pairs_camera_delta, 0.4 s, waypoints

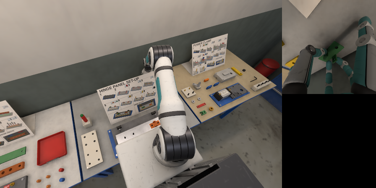R 61 -149 1183, 1 40 92, -34 -86 38, 31, tips 0 -23 146, 105 -34 136, 15 23 147, -12 16 143, -104 -34 136. Base. Head -23 55. Camera 918, 0 -57 -82

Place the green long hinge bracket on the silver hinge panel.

position x=-21 y=-32 z=-73 rotation rx=-0.1 ry=+0.3 rz=+0.4 grip=-15 thumb thumb_x=+0 thumb_y=+6 thumb_z=-3 index index_x=-6 index_y=+2 index_z=+5 middle middle_x=-4 middle_y=-9 middle_z=-4 ring ring_x=+0 ring_y=+0 ring_z=+0 little little_x=+8 little_y=+3 little_z=+5 | base forward=+0 left=+0 turn_left=+0.0
